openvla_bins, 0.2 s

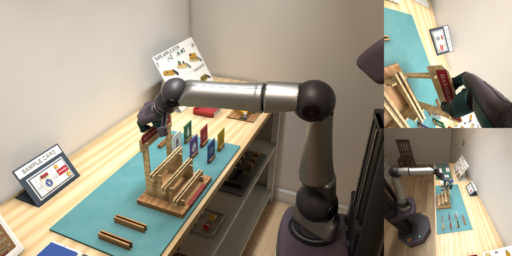R -114 11 1183, 20 47 86, -97 -5 25, 18, tips 15 30 125, 23 63 125, 6 64 125, -10 42 64, -22 39 58. Base. Camera 796, -2 -88 -47

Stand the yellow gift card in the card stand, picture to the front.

128 127 128 128 128 128 49 128 128 128 128 129 128 128 128 128 128 127 128 128 128 130 128 128 128
